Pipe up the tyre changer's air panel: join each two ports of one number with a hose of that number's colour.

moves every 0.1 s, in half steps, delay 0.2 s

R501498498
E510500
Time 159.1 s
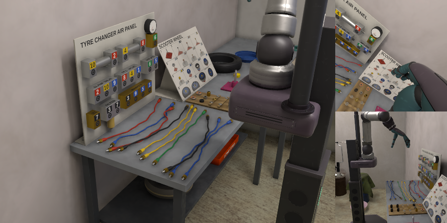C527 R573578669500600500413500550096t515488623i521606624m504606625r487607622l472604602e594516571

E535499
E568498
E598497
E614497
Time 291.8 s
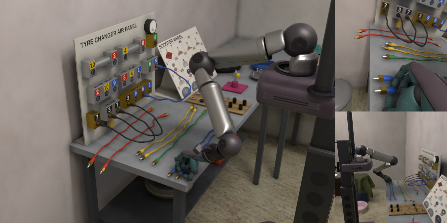C527 R512710528461592490447486584012t518528606i518566608m506544574r490540566l478540559e532625586

R523490491498496501500
R511484498496492500500
R505482504491486501500
R502484508489480502500
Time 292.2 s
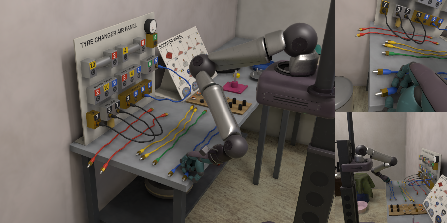C527 R516709526461592490446487583012t518528606i518566608m506544574r490540566l478540559e532627584

R504488507487474501500
R504488507484470500500
R508492507484470500500
R508494507484474500500e509466548
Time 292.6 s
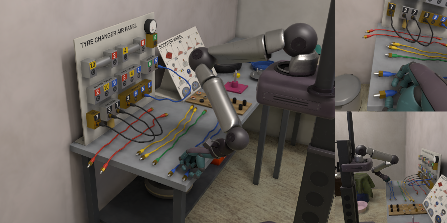C527 R516707527462591481438491578012t518528606i518566608m506544574r490540566l478540559e532621589

R507496505487478498500e509474536
R505496504490484499500
hold
hold
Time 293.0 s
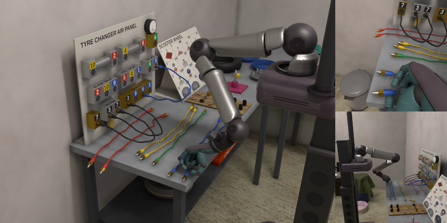C527 R518706527468588466425499566012t518528606i518566608m506544574r490540566l478540559e533615597

hold
R503500501500494500500
R501502502500488500500
R500504500500480500500
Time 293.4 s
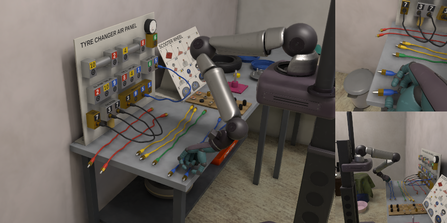C527 R518706527469588463423500564012t518528606i518566608m506544574r490540566l478540559e533613599

R497504499500474500500
R497508499500468500500
R495508499500466500500
R496512498500468500500
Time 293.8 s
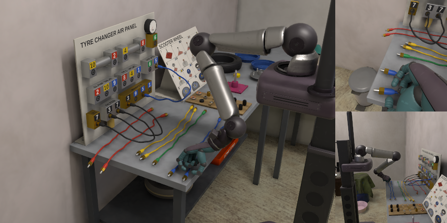C527 R517707527474588460416500554012t518528606i518566608m506544574r490540566l478540559e533610600

R495512496500472500500
R495514496500478500500
R494514494500484500500
hold
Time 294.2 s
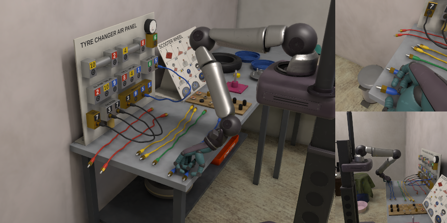C527 R517709526482588456407500538012t518528606i518566608m506544574r490540566l478540559e532605601

R501504497
hold
hold
Rr500500501
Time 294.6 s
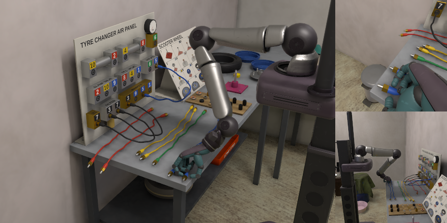C527 R516710525484588455406500533012t518528606i518566608m506544574r490540566l478540559e532604600

Rt500505500i500495500
R502502499
hold
Ri501495500
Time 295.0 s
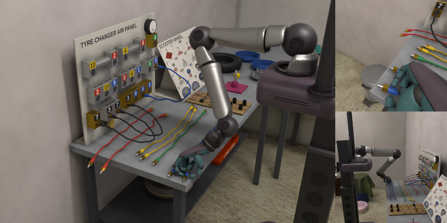C527 R516711525484588455406500533010t518529606i518565608m506544574r490540566l478540559e532604600

hold
Rt500498500i500499500
Rt500504497i501495497m500500499r500500499l501500499
Rt501511495i502489494m500500497r500500497l501500497
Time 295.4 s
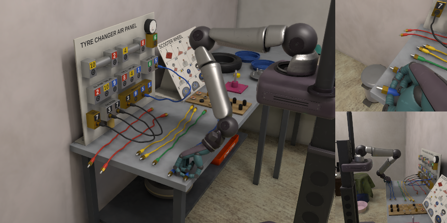C527 R516711525484588455406500533004t518533606i519559608m506543574r490540566l478540559e532604600

Rt502515493i503486492
Rt501510496i502490496m500500497r500500497
Rt500506498i501494498m500500497r500500497l501500498
R501488502m500500497l501500498
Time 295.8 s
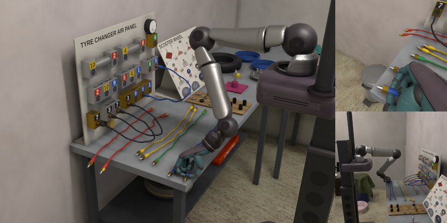C527 R516711525484588455406500533001t518534605i519557606m507544571r490540563l479540557e532605600

R501470502500502500500t500508496i500492496m500500497r500500497l500500498
R497442502500506500500t500507497i501493497m500500497r500500497l500500498
R490412503499514498500m500500497l500500498e503434517
R479390503495522496500m500500497r500501497l500501498
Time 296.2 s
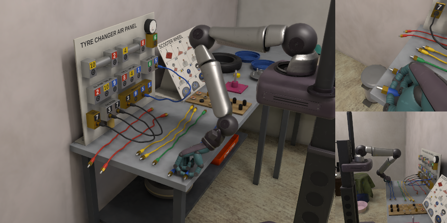C527 R516708525484588455406500534001t518534606i518557608m507544568r491540560l479540555e532603600

R470376504494530494500m500500497l500501498
R463370503492534493500t501507497i502492496m500501498
R460370502492538493500t501509496i502491495r499501499l500501499e517398509
R455372505489542493500t501511495i502489494m500501499e523408508
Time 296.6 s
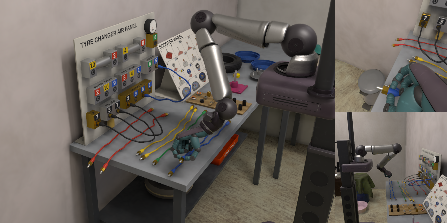C527 R511689526480587455411504546001t517534606i518558608m507544564r491541557l479541552e533590603

R452376509489544493500t502512494i502488493r499501499e527414510
R448384518490546494500t502514493i502487492r500502499e530422515
R445392529491546496500t502515492i500486491
R444408544492546498500
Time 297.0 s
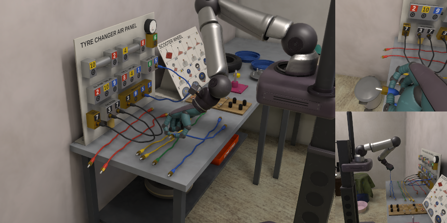C527 R503667527473585456426511567001t517534606i524556608m507545563r490542556l478541551e537573604

R442422559493546500500
R439442575496548500500t503515491
R437462592497548502500e526484524
R441482606499548503500t503514493i502488494e520498527
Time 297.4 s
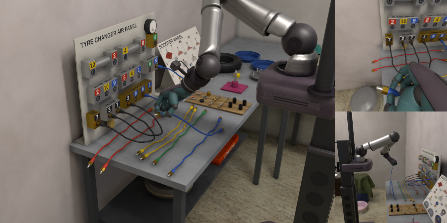C527 R492652535462584461447515584001t517534606i519557607m507545563r490543556l478542551e542562607

R446498614499548503500t502509496i501493497l500501499e516508528
R453514618502548503500t502507497i500494498e509516523
R460528618503548505500i499494496e503526521
R467540619504548507500
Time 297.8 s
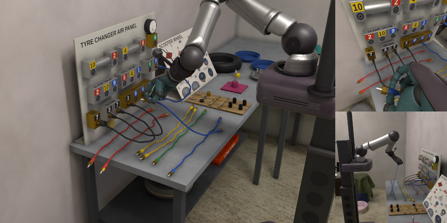C527 R481649554451583473474516595002t517534606i520557608m507545563r490543556l478542551e546560611

R474550619504548507500
R480558618506546506500t501508496
R485564617508544507500i501493497
R491566616510540506500
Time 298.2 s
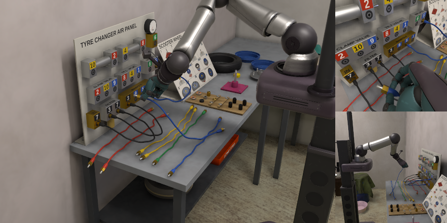C527 R474656575443582490501514599002t518534606i519557608m507545563r490543556l478542550e547565615

R498568617511538503500e495554515
R506564619512534497500t501510495i501491495e497554515
R514562619517532493500t501508496i501492496e499550514
R521560620518526487500i501493496
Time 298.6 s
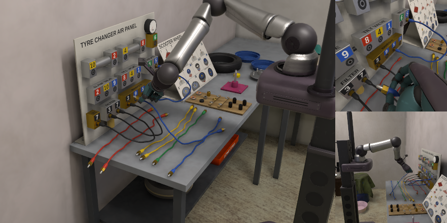C527 R472668596441580508525508597002t518534606i519557608m507545563r490543556l478542550e545574617

R527558618519522482500
R524558618520520479500t500507496i501494497
R511556614518520480500t500508496i501493497
R491550600516518484500
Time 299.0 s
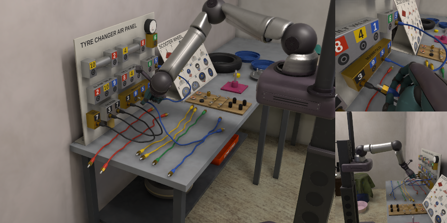C527 R475679617450583526540496592002t519534606i518557608m507545563r490543556l478542550e545582619

R476540579510514490500t501510495i502491495
R476526551506510494500t501511494i502490494
R485512525t501513493i502488493
Rt501514493i503487493
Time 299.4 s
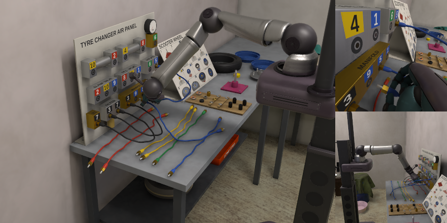C527 R474688635461584537548484586002t519534606i519557608m507545563r490543556l478542550e543590617

Rt501510495i502491495
Rt500507497i501494497
hold
R501500502499498498500
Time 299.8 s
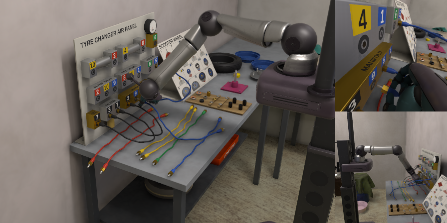C527 R473689636462584539549483585002t519534606i518557608m507545563r490543556l478542550e541593616

R499500503
R498500504
R495500503
R493500504
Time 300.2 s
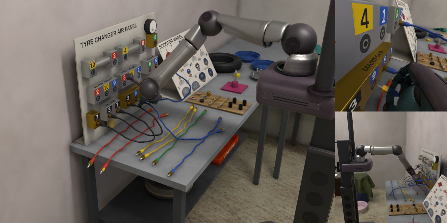C527 R472689637463585538548483586002t518534606i518558608m507545563r490543556l478542550e541593616

R493498504
R494496506
R496494505
R495492503
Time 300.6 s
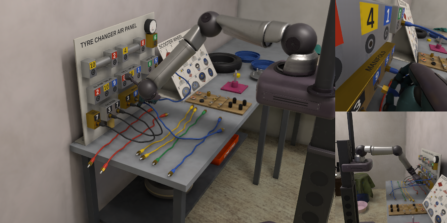C527 R471689637463585538548483586002t518534606i518558608m507545563r490543556l478542550e541594616

R492488502
R490486503
R488488507t501508496i502492496
R484492509t501510495i502490495
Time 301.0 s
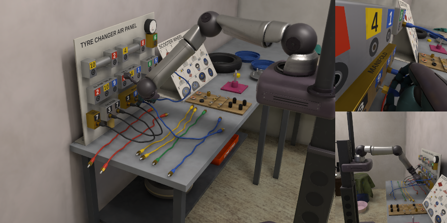C527 R470688638463585538548483586002t518535606i518558608m507545563r490543556l478542550e541594615

R483494510t502511494i502489494
R482496508t502513493i502487493
R479494508t503514492i503486492
R477494509i503485491
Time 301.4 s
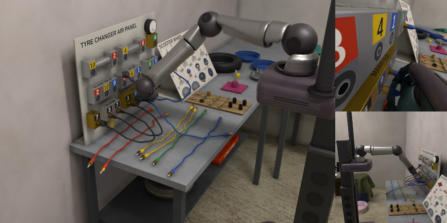C527 R469687639463585538549483586001t516535605i518558607m507545563r490543556l478542550e541594615

R476494507
R481494504i503485492
R490494503
R498494501
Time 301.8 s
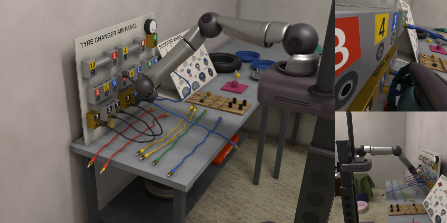C527 R468688639463585538549483585001t516536605i518558607m507545563r490543556l478542550e540594614

R507496496
R509496495
hold
hold
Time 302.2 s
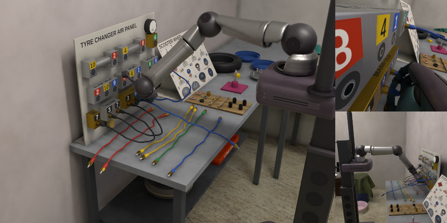C527 R468687639463585538549483586001t517535606i519558608m507545563r490543556l478542550e540594615

hold
hold
hold
hold
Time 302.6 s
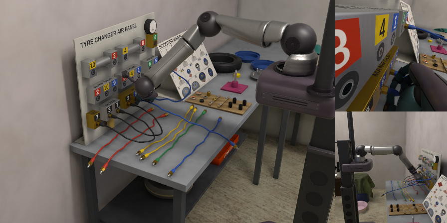C527 R468687639463585538548483586001t518535606i519557608m507545563r490543556l478542550e540593615

hold
hold
hold
hold
